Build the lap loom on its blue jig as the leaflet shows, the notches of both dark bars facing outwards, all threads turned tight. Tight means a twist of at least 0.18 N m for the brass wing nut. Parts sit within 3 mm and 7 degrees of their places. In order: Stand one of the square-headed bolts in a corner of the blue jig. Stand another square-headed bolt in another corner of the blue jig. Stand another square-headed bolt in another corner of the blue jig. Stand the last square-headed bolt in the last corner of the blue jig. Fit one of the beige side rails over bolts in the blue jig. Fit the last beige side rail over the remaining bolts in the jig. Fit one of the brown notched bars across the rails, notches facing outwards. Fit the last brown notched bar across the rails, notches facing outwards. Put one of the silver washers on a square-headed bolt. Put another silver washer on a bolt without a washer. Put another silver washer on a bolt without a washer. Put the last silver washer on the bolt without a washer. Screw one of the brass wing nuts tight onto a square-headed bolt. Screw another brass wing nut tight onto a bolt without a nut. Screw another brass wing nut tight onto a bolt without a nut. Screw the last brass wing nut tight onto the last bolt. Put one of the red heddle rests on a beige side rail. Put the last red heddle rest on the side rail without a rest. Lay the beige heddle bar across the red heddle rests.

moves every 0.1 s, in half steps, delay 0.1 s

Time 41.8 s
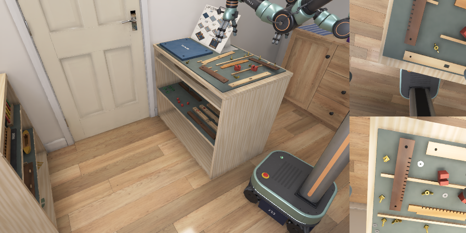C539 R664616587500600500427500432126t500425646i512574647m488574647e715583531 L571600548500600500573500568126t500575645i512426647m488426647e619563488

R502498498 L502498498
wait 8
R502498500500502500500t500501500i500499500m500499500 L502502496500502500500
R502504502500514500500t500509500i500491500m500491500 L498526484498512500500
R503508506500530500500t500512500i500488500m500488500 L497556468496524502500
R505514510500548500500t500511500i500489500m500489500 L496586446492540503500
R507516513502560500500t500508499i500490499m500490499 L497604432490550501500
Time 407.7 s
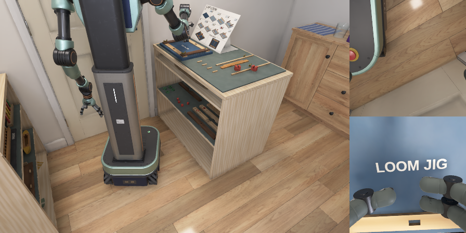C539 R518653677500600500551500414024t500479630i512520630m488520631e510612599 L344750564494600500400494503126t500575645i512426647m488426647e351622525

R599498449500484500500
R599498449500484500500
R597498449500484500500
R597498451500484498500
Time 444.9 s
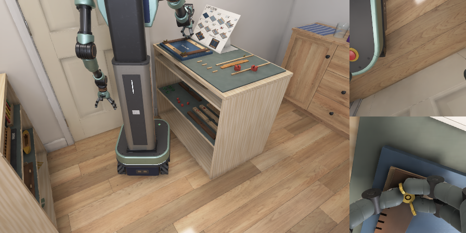C539 R525661723499600500573501432004t500487629i512504629m488512631e513602644 L365750587494600500400494502126t500575645i512426647m488426647e372622548

R500498496500610500500
R500498496502604500500m500493497
R498498496500568500500t500504499i500499500m500495498
R498498496500528500500
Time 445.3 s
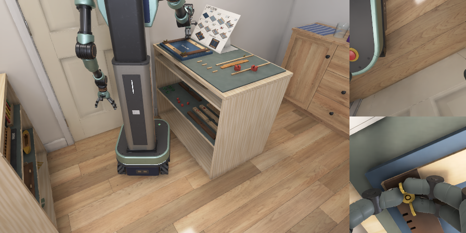C539 R525661722500600501509501400003t500487629i512504629m488511631e514603643 L365750587494600500400494502126t500575645i512426647m488426647e372622548

Ri500499499
Rt500505498i500498499m500494497
Rt500504498m500495498
R500498498500496500500t500501499i500500499m500498499
R500496498500494498500t500499500i500501500m500501500
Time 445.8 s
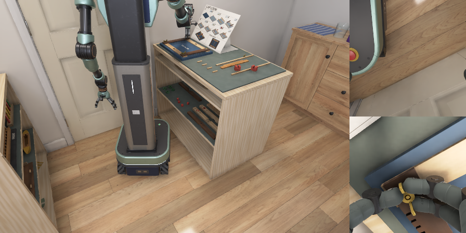C539 R525661722500600500504500400004t500487629i512504629m488511631e513603643 L365750587494600500400494502126t500575645i512426647m488426647e372622548

R498492498500492498500t500498500i500503500m500502500
R498488498500488500500t500497500i500504501m500504500
R498478498500478500500t500496500i500505500m500505500
R500472498500464500500t500493500i500512501m500507500
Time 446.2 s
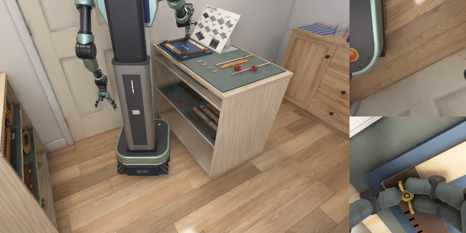C539 R524660722500600500510500400008t500484629i512506630m488513631e513603643 L365750587494600500400494502126t500575645i512426647m488426647e372622548

R498474498500434500500t500496500i500511501
R498482498500406500500i500509501
R500488498500388500500
R500494498500382500500
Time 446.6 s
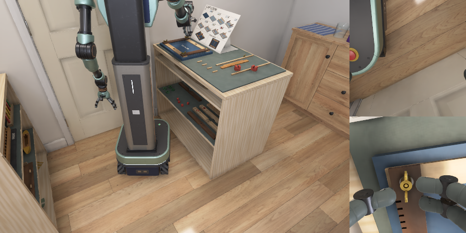C539 R524656722500600500550500413022t500479629i512517631m488519631e513603643 L365750587494600500400494502126t500575645i512426647m488426647e372622548

R500498498500382500500
R500498500500382500500
R500498500500382500500
R500498500500380500500
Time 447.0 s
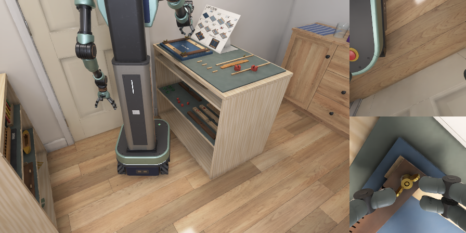C539 R524655722500600500598500478023t500479629i512519631m488520631e513603643 L365750587494600500400494502126t500575645i512426647m488426647e372622548

R500498498500382500500
R500498498500382500500
R500498498500380502500
R500498498500378502500
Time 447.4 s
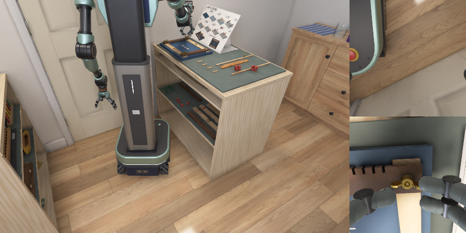C539 R524655722500600500581500558023t500479629i512519631m488520631e513603644 L365750587494600500400494502126t500575645i512426647m488426647e372622548

R498496500500376500500
R498498500500376500500
R498504498500390500500
R500516498500412500500
